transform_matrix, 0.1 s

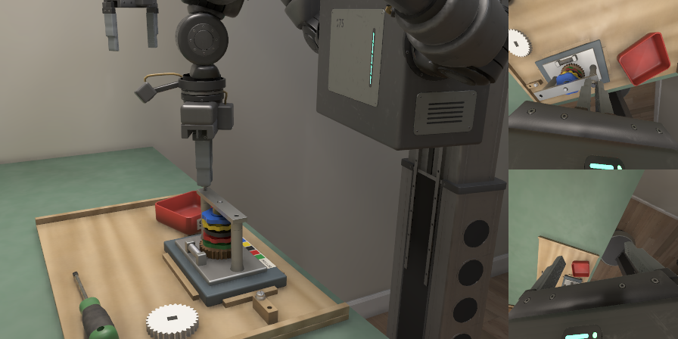R 530 -240 1168, 0 0 -100, -71 -70 0, 110. L 456 159 990, 0 0 -100, -33 -94 0, 9. Camera 589 906 1239, -26 -92 -30, -96 27 0
right matrix: 0.702 -0.712 0.000 0.530 -0.712 -0.702 0.004 -0.240 -0.003 -0.003 -1.000 1.168; gripper: 0.110
left matrix: 0.943 -0.332 0.001 0.456 -0.332 -0.943 0.003 0.159 0.000 -0.003 -1.000 0.990; gripper: 0.009

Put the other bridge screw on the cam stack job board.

left matrix: 0.943 -0.333 0.001 0.455 -0.333 -0.943 0.002 0.161 0.000 -0.003 -1.000 1.004; gripper: 0.000
